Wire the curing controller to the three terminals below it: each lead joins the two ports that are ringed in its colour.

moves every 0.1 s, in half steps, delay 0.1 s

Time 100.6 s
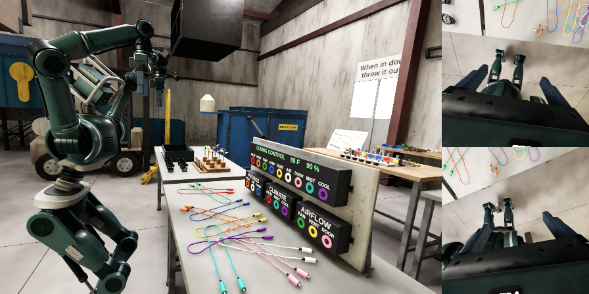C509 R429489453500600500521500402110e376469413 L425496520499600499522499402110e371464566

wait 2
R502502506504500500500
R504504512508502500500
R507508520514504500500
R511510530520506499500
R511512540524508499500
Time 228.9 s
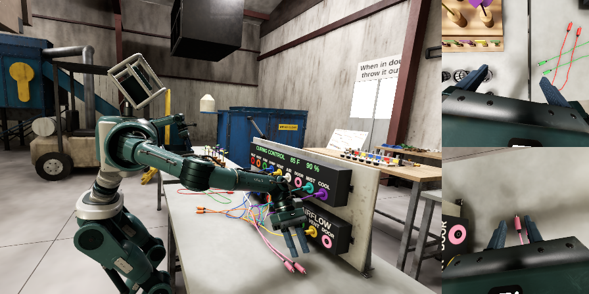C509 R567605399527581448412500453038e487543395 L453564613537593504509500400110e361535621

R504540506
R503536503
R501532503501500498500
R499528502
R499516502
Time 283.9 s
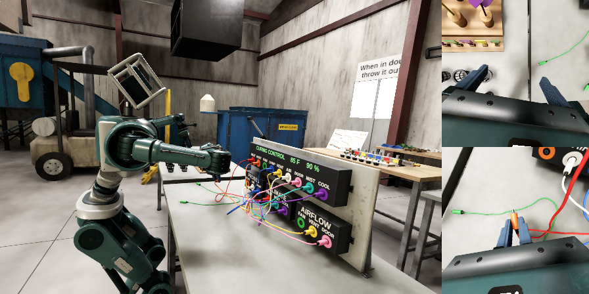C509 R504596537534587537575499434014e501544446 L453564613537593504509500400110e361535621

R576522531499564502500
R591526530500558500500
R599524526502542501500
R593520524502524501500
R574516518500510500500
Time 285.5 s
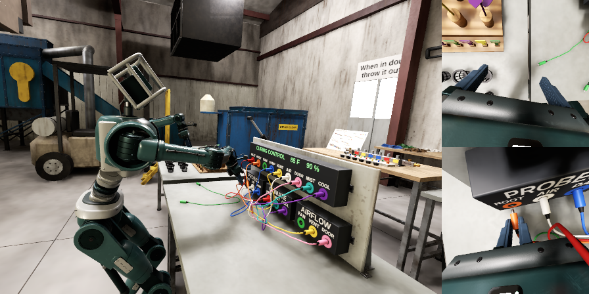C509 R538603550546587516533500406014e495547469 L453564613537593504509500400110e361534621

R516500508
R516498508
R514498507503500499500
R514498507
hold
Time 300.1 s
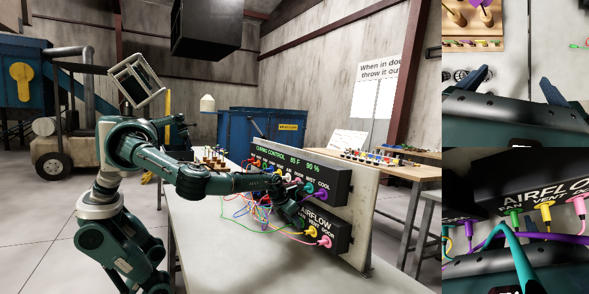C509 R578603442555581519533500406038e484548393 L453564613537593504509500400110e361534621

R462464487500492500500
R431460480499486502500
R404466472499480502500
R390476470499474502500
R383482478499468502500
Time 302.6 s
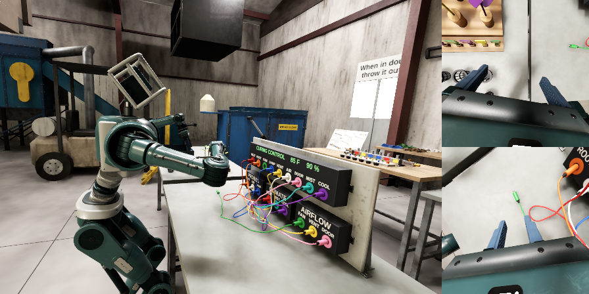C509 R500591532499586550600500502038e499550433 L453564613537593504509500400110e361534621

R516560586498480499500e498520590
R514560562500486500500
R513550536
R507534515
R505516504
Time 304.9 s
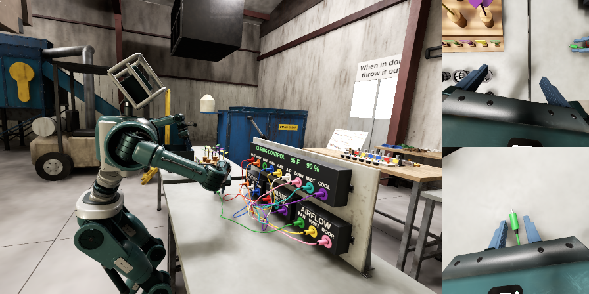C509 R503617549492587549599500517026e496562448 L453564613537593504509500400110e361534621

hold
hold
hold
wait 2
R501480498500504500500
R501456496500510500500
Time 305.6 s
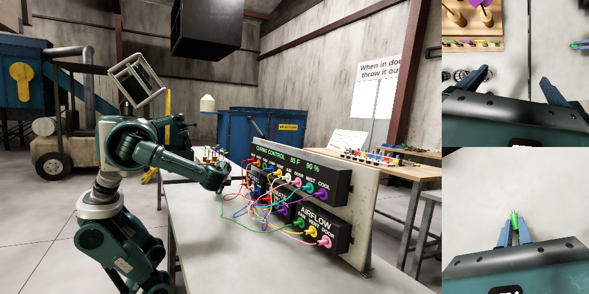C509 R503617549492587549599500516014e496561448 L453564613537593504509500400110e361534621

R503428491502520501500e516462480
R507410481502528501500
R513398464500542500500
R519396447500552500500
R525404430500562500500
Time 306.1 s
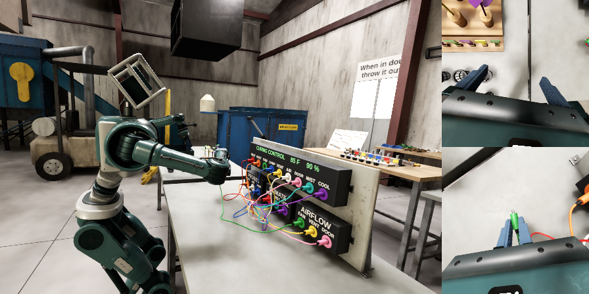C509 R505595543505586550599500490014e500550439 L453564613537593504509500400110e361535621

R528418421501566503500
R536426417501568503500
R543430413500568500500e498454457
R557434416500568500500
R571440419500568500500
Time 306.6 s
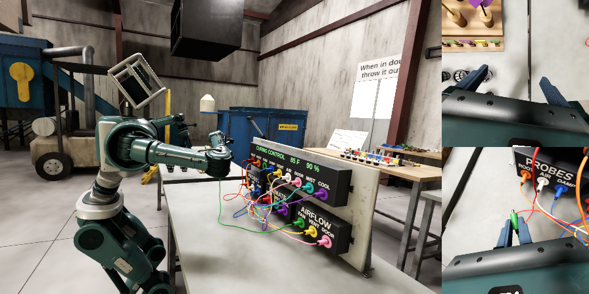C509 R515574522533586539577500436014e500539426 L453564613537593504509500400110e361534621

R587450429499564502500
R598460439500558500500
R602480464500544500500
R596496485500528500500
R575506503500512500500e506496525
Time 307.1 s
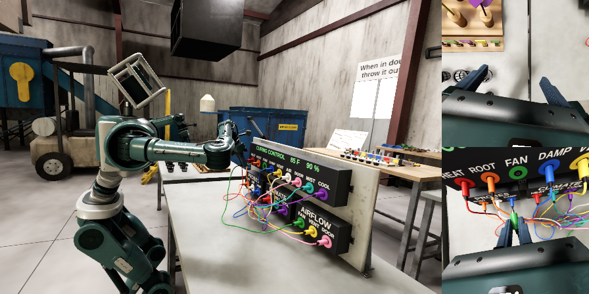C509 R539564508547586519537500407014e500534427 L453564613537593504509500400110e361534621

R550510509501504498500e504498518
R523506506e500496511
R507504505e502500507
hold
hold
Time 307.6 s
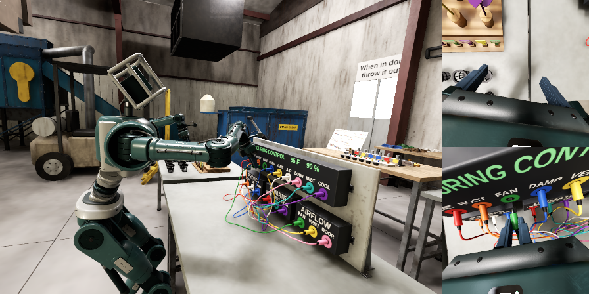C509 R548566509548586517533500406014e501534429 L453564613537593504509500400110e361534621

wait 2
R508500501
R516500503499500502500
R519500507
R519500507
R519498507
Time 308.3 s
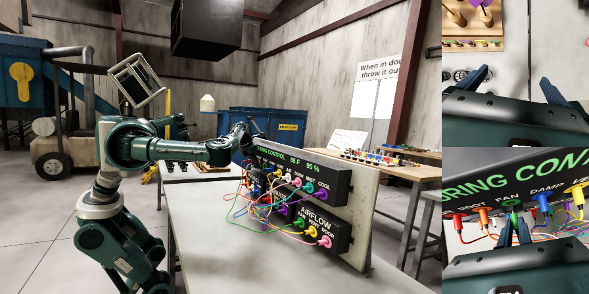C509 R551566510547586517533500406014e501534432 L453564613537593504509500400110e361534621

R519498507
R517500506
R517500506
R519500507
R520500505
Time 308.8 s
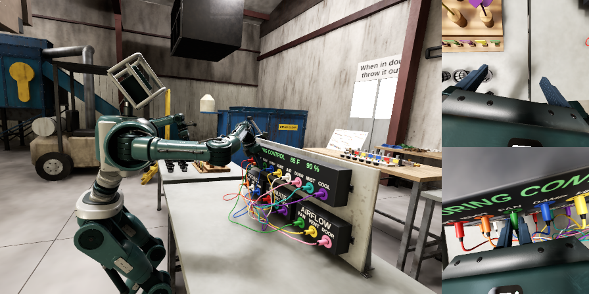C509 R555566511547587516533500406014e501534435 L453564613537593504509500400110e361534621

R516500503
hold
hold
R504500501
R498500499
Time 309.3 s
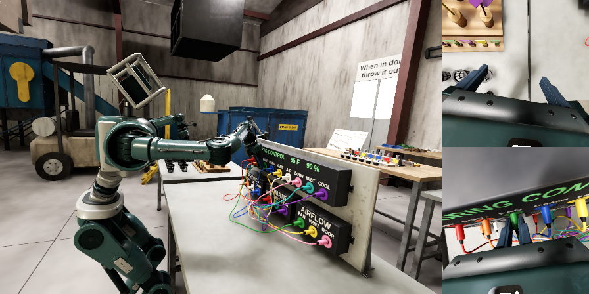C509 R555566511547587516533500406014e501534435 L453564613537593504509500400110e361534621

hold
R498500499
hold
hold
R498500499500500500524
hold
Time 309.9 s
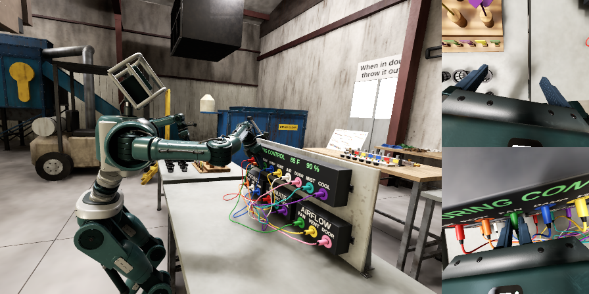C509 R555566511548586517533500406017e501534434 L453564613537593504509500400110e361534621

hold
hold
hold
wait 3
R492494497
R477482492
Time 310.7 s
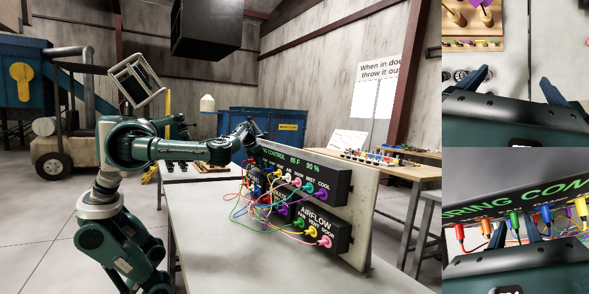C509 R555566511548586517533500406038e501534434 L453564613537593504509500400110e361534621

R457466483
R437450474500498500500
R432450453499496502500e490472445
R437460427499494504500e482480424
R449482404498492506500
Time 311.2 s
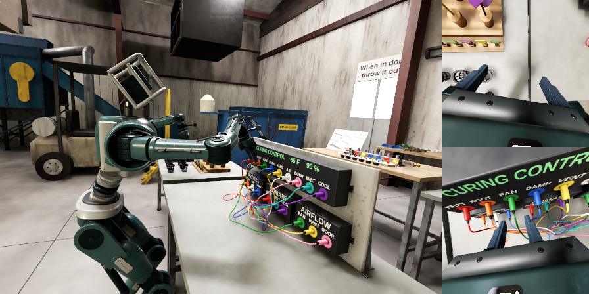C509 R542555503547586517535500406038e499529421 L453564613537593503509500400110e361535621

R458504392497488508500
R463522387495486507500
R464528386495486507500
R465528384495488507500
R465528384495488507500
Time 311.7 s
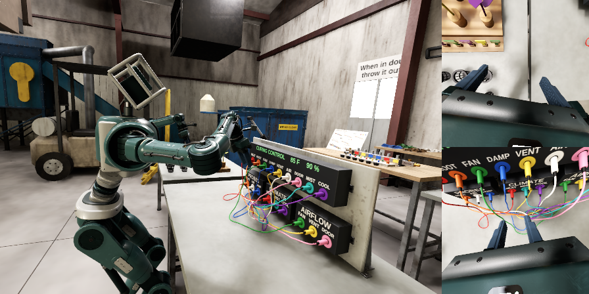C509 R531558475541589520545500411038e486534393 L453564613537593503509500400110e361535621

R465528388495488507500
R464528386495488507500
R465526390498488506500
R468524398498488506500
R474520417496490505500
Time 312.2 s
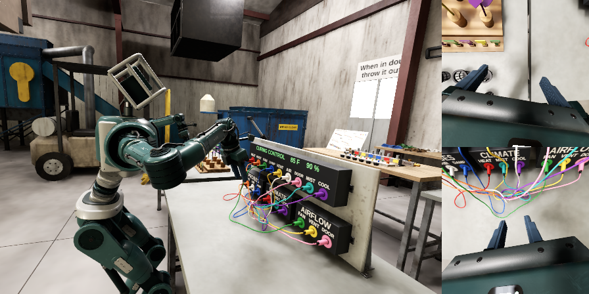C509 R522565445534592522554500416038e461534372 L453564613537593503509500400110e361535621

R483516439497494503500
R489510464
hold
hold
hold
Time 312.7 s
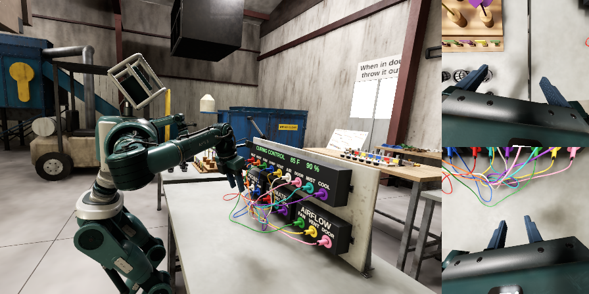C509 R519568434531593522558500418038e453533368 L453564613537593504509500400110e361535621

hold
hold
hold
hold
hold
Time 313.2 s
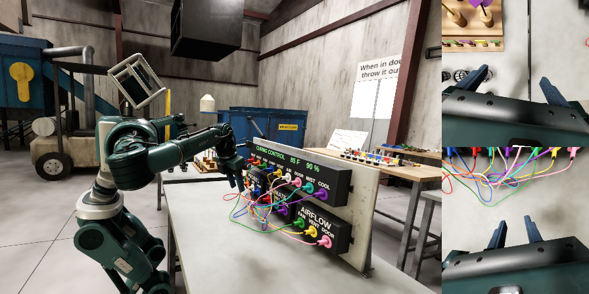C509 R519568434531593522558500418038e453533368 L453564613537593504509500400110e361535621

hold
hold
hold
hold
hold
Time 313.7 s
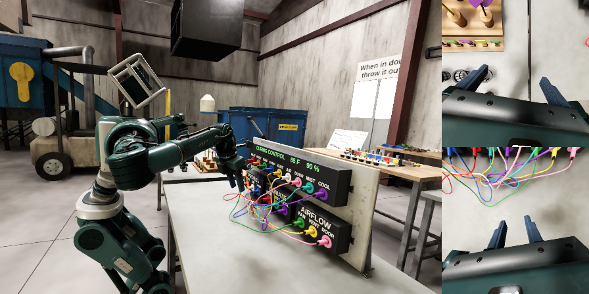C509 R519567434531593522558500418038e453533368 L453564613537593504509500400110e361535621

done
